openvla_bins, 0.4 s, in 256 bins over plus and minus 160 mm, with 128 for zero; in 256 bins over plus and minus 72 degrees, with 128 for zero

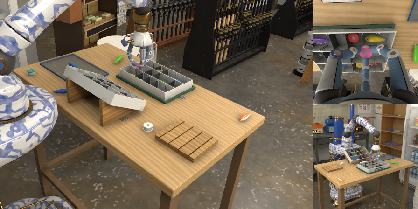R -72 -173 1322, -7 84 54, -25 -54 81, 27, tips 0 -21 146, 19 11 146, -18 11 147. Base. Camera 647, 6 -84 -53

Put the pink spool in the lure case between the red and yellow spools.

164 130 134 129 127 128 21 128 128 128 128 128 128 128 128 128 128 128 128
